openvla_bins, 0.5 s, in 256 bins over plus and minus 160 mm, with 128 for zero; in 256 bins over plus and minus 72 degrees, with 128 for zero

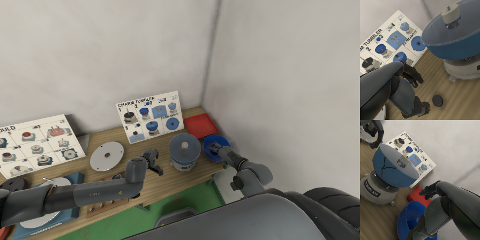R 207 199 647, -7 38 92, -50 -81 30, 96, tips 17 -13 122, 29 106 123, 6 107 125, -13 40 67. L -144 235 668, 0 66 75, -4 75 -66, 46, tips 16 -16 123, 26 -78 125, 6 -78 125, -13 -40 66. Base. Head -14 49. Camera 771, 0 -66 -75

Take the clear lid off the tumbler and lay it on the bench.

128 128 128 128 128 128 255 128 128 128 128 128 128 128 128 128 128 128 128 135 68 65 131 129 127 122 128 128 128 128 128 128 128 128 128 128 128 128 128 128 128 128 128
